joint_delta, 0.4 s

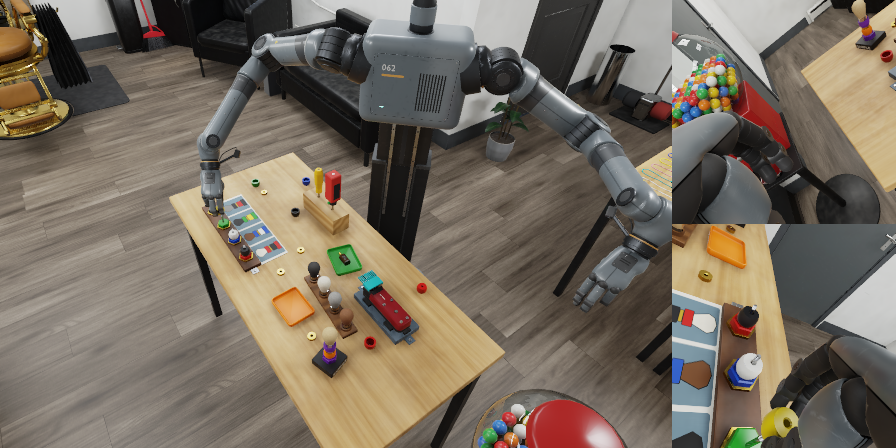R joints -51 62 14 92 115 -33 -69, 220 -590 100, 0 0 -100, 97 25 -1, 22, tips 17 28 123, 25 66 124, 6 67 124, -14 42 56. L joints 1 62 6 95 86 -69 -40, 517 470 284, 0 0 -100, -77 64 0, 58, tips 17 -10 124, 27 -84 125, 6 -85 125, -13 -40 66. Torso joints 836. Base. Camera 1205 -7 1064, -71 -13 -69, -19 98 1

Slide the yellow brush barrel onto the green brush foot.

R506492500492503493491485t501514496i500494499m500493498r500499501 L499500501501500500500501t500500500i500500500m500499500r500500499 B500500500
